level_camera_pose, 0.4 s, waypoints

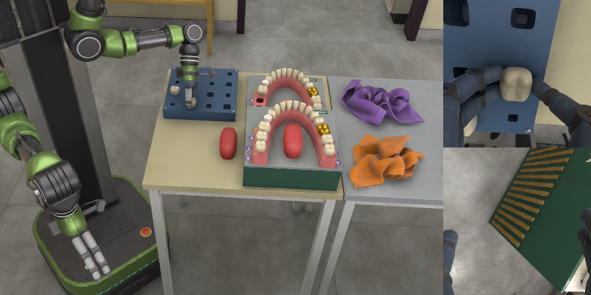R -291 991 610, 33 85 -41, 53 -53 -67, 126, tips 0 -75 146, 12 74 147, -12 74 147. L -98 1103 1323, 0 100 0, -6 0 -100, 27, tips 0 22 145, 12 -23 146, -12 -22 147. Base. Camera 1153, 1 71 70, 100 -1 0
R427748402533585459553447433126t500500500i500500500m500500500 L475776581500600500494500400027t500500500i500500500m500500500 B500500500

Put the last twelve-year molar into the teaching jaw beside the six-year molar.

L475775581500600500494500400011t500481493i500514496m500515495
